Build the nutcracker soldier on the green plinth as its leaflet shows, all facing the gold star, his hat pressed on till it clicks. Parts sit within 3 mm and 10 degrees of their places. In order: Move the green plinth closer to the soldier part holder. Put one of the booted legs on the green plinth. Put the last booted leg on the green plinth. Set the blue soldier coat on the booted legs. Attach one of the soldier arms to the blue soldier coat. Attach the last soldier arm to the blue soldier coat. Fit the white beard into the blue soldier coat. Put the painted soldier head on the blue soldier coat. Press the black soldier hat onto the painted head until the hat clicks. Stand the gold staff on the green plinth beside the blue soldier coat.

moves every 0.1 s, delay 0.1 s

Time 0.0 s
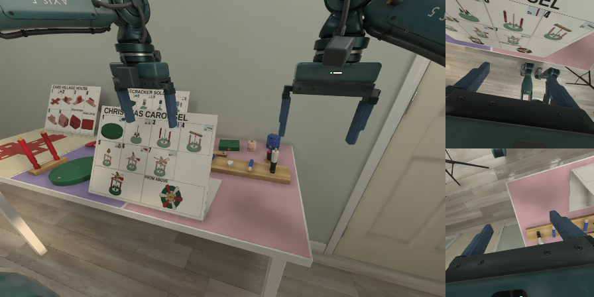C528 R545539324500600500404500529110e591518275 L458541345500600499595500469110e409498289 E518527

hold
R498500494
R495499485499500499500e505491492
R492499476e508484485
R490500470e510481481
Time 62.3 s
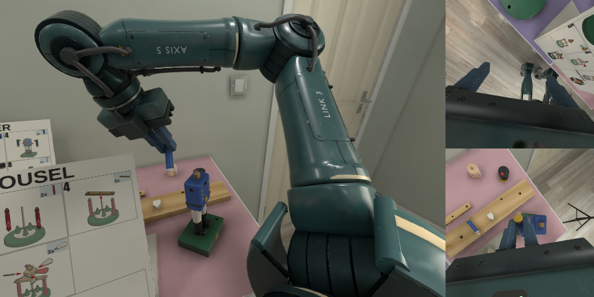C525 R471545331526582550596476488015e527497328 L375541228501600499562500578110e410499163 E448525

R506505469517506501500
R507511470517505501500
R507517473517505502500e478484473
R508522475517505503500
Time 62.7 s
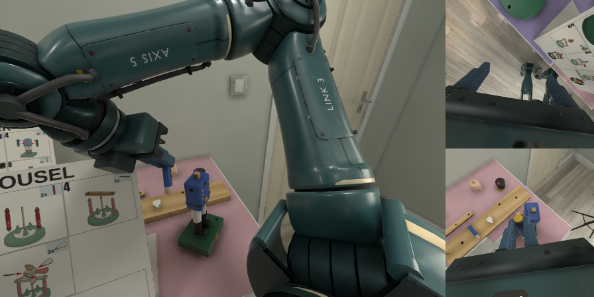C525 R474549318529567568596484476015e519490318 L375541228501600499562500578110e410499163 E448525

R508525479516505503500
R508528483516504503500e467490465
R509527490516503502500e469491459
R510523496514502502500e472496466
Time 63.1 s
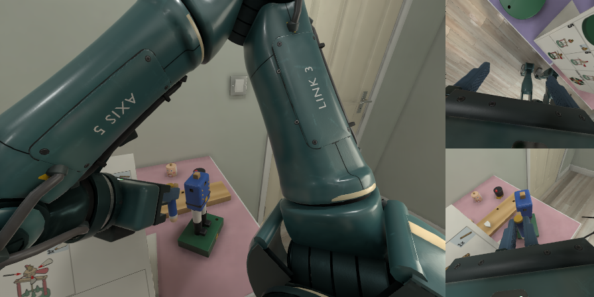C525 R477561311531550581594494468015e506486303 L375542228500600499562500578110e410499163 E448525

R509517504509502502500e483501484
R508510511505501502500
R505505509
R502501503
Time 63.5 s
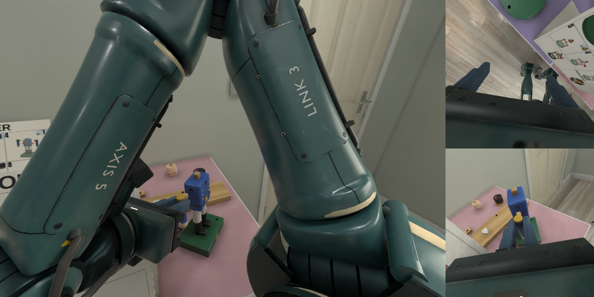C525 R480566314531542585594500466015e501486299 L375542228500600499562500578110e410499163 E448525

hold
hold
R501500502500497500500
R502500503500494500500
R502501504500493500500
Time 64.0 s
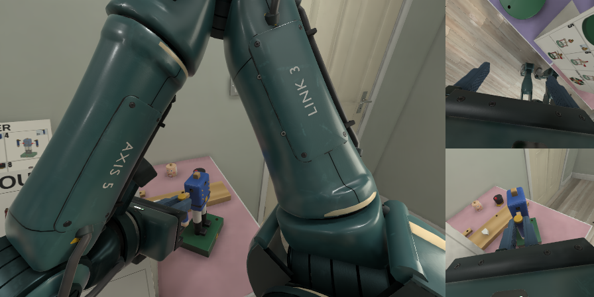C525 R481566314528542586595500469015e503485300 L375542228501600499562500578110e410499163 E448525

R501501503500494500500
R501500502
hold
hold
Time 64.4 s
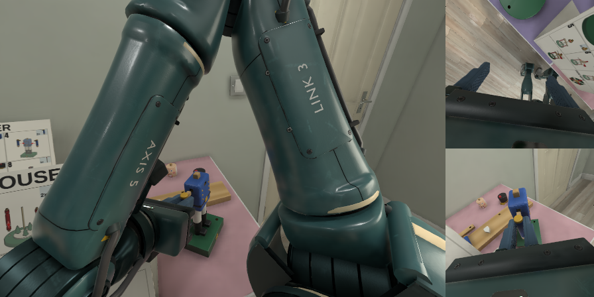C525 R481566315523542588597500475015e504485300 L375542228501600499562500578110e410499163 E448525

hold
R501500502
R501501504500499499500
R501501505
R501500505
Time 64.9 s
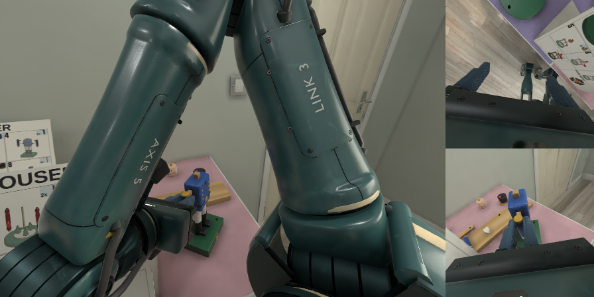C525 R482566317522542588597499476015e505485301 L375542228500600499562500578110e410499163 E448525

R502499504
R502500504
R502500505
R502500505
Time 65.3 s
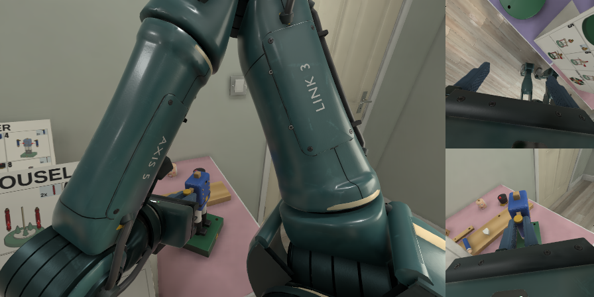C525 R482566318522542588597499476015e506485303 L375542228500600499562500578110e410499163 E448525

R502500505
R501500505
hold
R500501501
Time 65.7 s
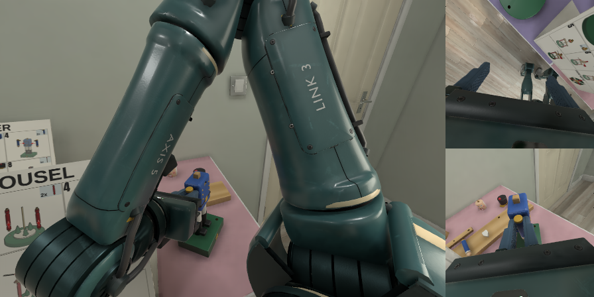C525 R483566321522542588597499476015e508485304 L375542228501600499562500578110e410499163 E448525

hold
hold
R500500500500500500514
hold
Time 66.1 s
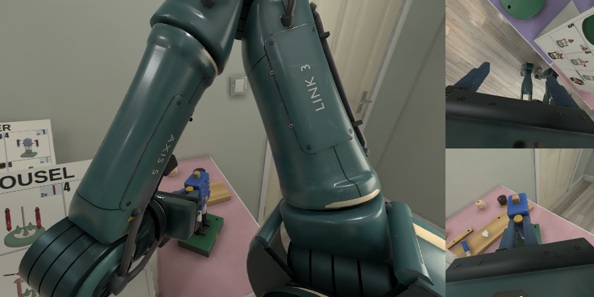C525 R483566321522542588597499476015e507485304 L375542228500600499562500578110e410499163 E448525

hold
hold
hold
hold
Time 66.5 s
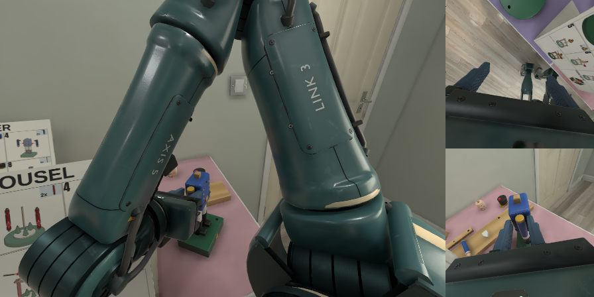C525 R483566321522542588597499476029e507485304 L375542228501600499562500578110e410499163 E448525

R499498495
R497495489
R496493487
R497494488
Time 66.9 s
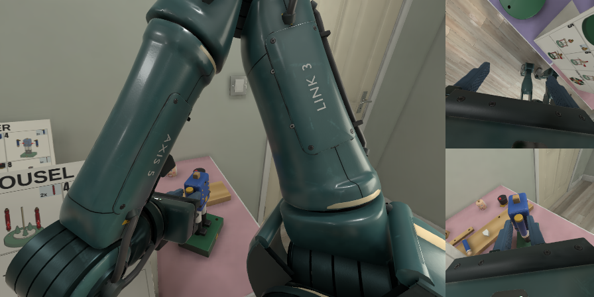C525 R482565318522542588597499476029e507485302 L375542228500600499562500578110e410499163 E448525

R499496493
hold
R500500500
hold
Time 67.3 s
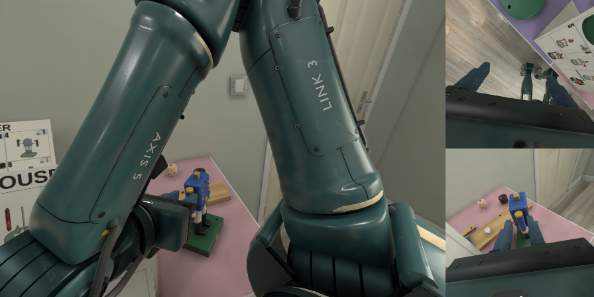C525 R482563315522542588597499476029e507484300 L375542228500600499562500578110e410499163 E448525

L500499500
R500496500e499495499 L500495500e500495500
R500488500e499487499 L500488500e500487500
R500479500e501480500 L500480500e500480500
R500474500e504477500 L500474500e501477501
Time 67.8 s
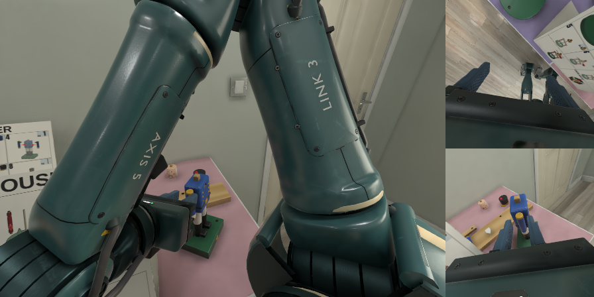C525 R482563315522542588597499476029e507483300 L375541228501600499562500578110e410497163 E448525

R500474500e504477500 L500474500e501477501
R500476500e502478500 L500476500e500478501
R500479500e499479500 L500479500e500479500
R500480500e498479500 L500480500e500479500
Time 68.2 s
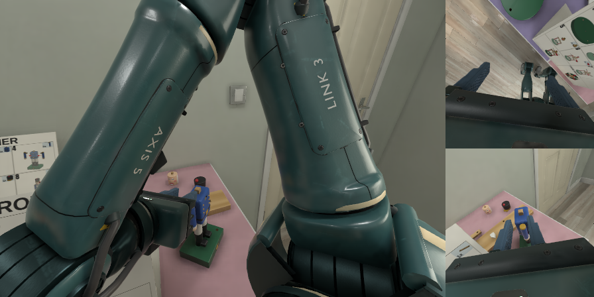C525 R482562315522542588597499476029e508482300 L375540228501600499562500578110e411497163 E448525

R500485500e494481499 L500485500e499480499
R500492500e494488499 L500492500e499488499
hold
hold
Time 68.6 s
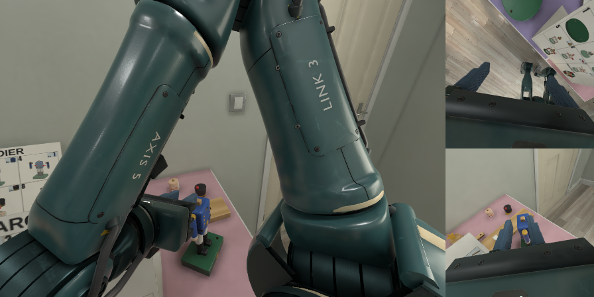C525 R482564315522542588597499476029e506484300 L375542228500600499562500578110e410499163 E448525

hold
hold
R496494507495499499507
R491488515489498498500
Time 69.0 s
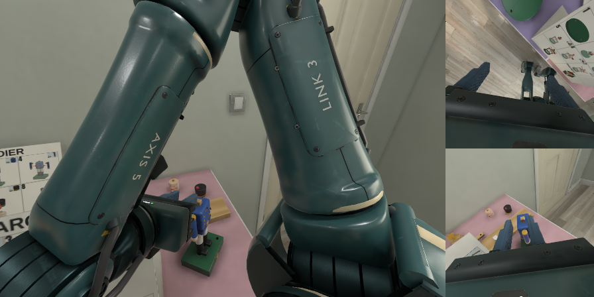C525 R481563315522542588597499476029e509484302 L375542228501600499562500578110e410499163 E448525

R487490523485498497500
R482494526483497497500
R478500527483496497500
R476505526483495498500
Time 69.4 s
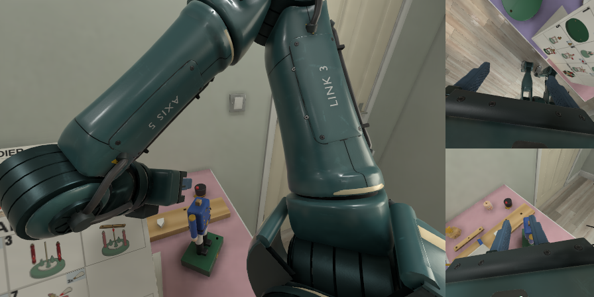C525 R475560325522561577598490481036e520489317 L375542228500600499562500578110e410499163 E448525

R474510524483495498500
R473513522483494498500
R471516520483494498500
R471519517483494499500
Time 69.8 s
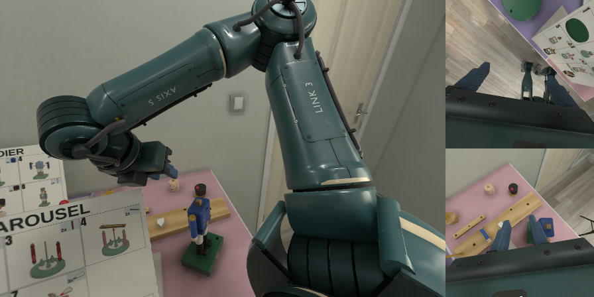C525 R464564335519578560598482492036e519497327 L375542228500600499562500578110e410499163 E448525

R471521514483494499500e488526522
R472522512483494499500e487529521
R473524511483494499500
R473526509483494500500
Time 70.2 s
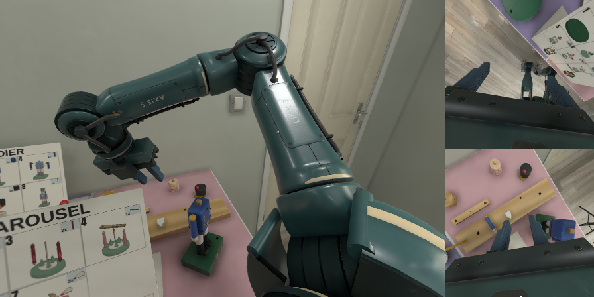C525 R452573341517590540598480505036e513509335 L375541228500600499562500578110e410499163 E448525

R474526508483494501500
R475527507483493501500
R476528506483493501500
R477529506483494501500
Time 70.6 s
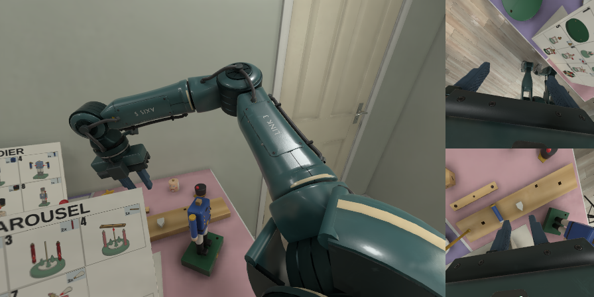C525 R441584345514598517597482519036e506520340 L375541228500600499562500578110e410499163 E448525

R478529505483494502500
R479530505484494502500
R482530504484495503500
R484529503485495503500
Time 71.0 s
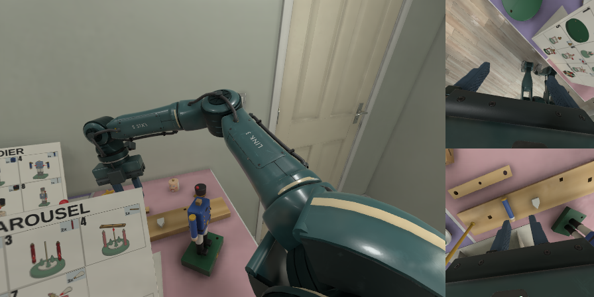C525 R431597347512599493595490531036e498533341 L375541228500600499562500578110e410499163 E448525

R488526502488496502500
R491521501491497502500
R495512500495498502500
R498504500498499501500 L500500500
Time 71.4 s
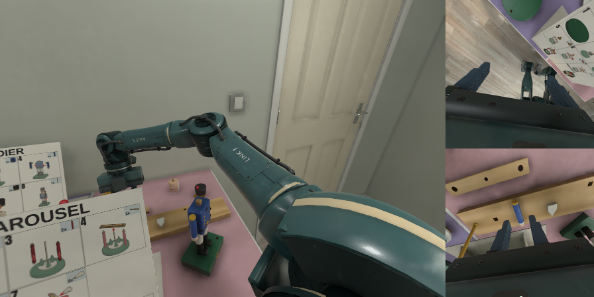C525 R427607347510597477593499537036e493542341 L375541228500600499562500578110e410499163 E448525

R500500500
hold
R500501500
R500508500
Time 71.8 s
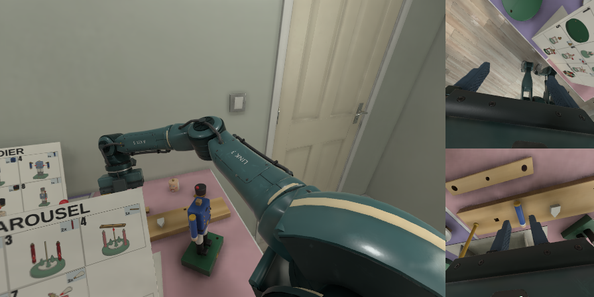C525 R427608347510597476593500537036e493542341 L375541228500600499562500578110e410499163 E448525

R500516500
R500521500
R500522499500500500493
R500520499
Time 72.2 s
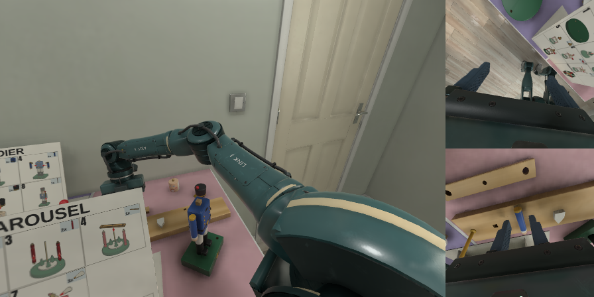C525 R426615347510597476593500537033e492546341 L375541228501600499562500578110e410499163 E448525

R500516500
R500509501
hold
hold
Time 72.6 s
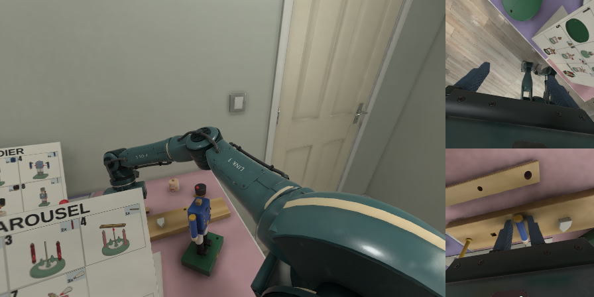C525 R427620347510597476593500537029e491548341 L375541228500600499562500578110e410499163 E448525

R500500500500500500472
hold
hold
hold
hold
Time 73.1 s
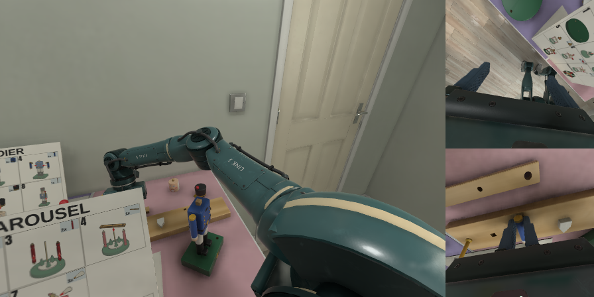C525 R427620347510597476593500537015e491548341 L375541228500600499562500578110e410499163 E448525

hold
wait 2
R500489500500499500500
R501478500499498501500
R504477501497495504500
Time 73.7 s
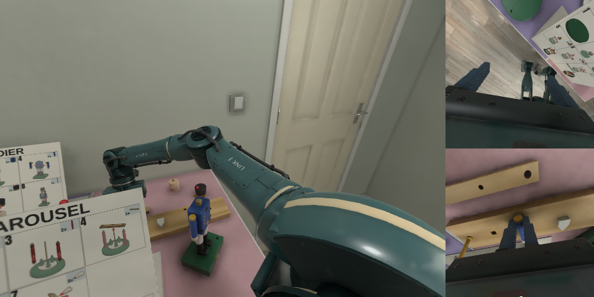C525 R427616347510597476592500539015e492546341 L375541228501600499562500578110e410499163 E448525

R508483502496491507500
R511489502495488509500
R514491502494487510500e526494511
R516493501494486511500e527498512
